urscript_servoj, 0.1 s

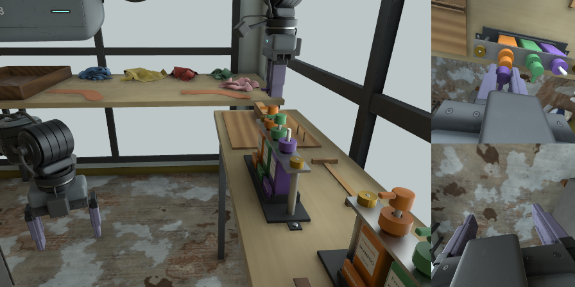R joints 7 -5 -37 91 0 -99 38, 391 24 750, 0 0 -100, 0 -100 0, 94. L joints 116 -8 111 113 64 17 -122, 369 499 1010, -1 0 -100, 95 -30 -1, 24. Torso joints 420. Base. Camera 938 128 1163, -85 34 -40, 37 93 1
servoj([0.1189, -0.0907, -0.6503, 1.5811, -0.0040, -1.7308, 0.6594]) # right
rq_move(0) # right
servoj([2.0226, -0.1355, 1.9323, 1.9805, 1.1196, 0.3034, -2.1363]) # left
rq_move(190) # left
set_torso([0.420])
set_base([0.000, 0.000, 0.0000])

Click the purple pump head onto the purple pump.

servoj([0.1186, -0.0915, -0.6492, 1.5845, -0.0041, -1.7341, 0.6586]) # right
servoj([2.0297, -0.1607, 2.0053, 1.8333, 1.1106, 0.3510, -1.9600]) # left
rq_move(220) # left
set_torso([0.419])
set_base([0.000, 0.000, -0.0001])
